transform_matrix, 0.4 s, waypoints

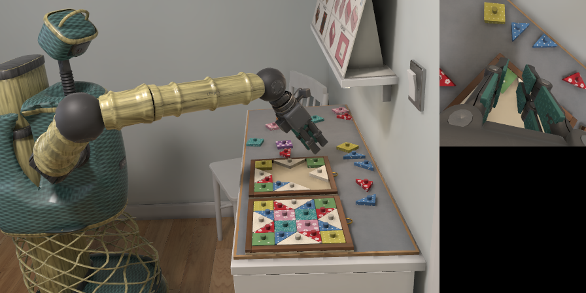R 894 -252 92, 48 30 -82, 52 -85 0, 25. Base. Camera 905 -1588 629, -19 91 -37, 98 17 -9
matrix: 0.705 0.520 0.482 0.894 0.426 -0.854 0.298 -0.252 0.567 -0.005 -0.824 0.092; gripper: 0.025
base: 0.000 0.000 0.000

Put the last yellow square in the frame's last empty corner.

matrix: 0.714 0.445 0.540 0.986 0.352 -0.895 0.273 -0.122 0.605 -0.005 -0.796 0.091
